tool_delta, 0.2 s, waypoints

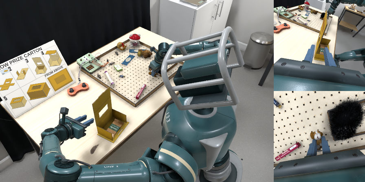R 103 909 1102, -19 96 18, 71 1 71, 15. L -223 803 654, 47 42 77, 86 -2 -51, 30. Base. Camera 1712, 0 69 72, 100 1 0

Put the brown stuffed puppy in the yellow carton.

R497411422506501475498 L500500499500499499500 B500500500
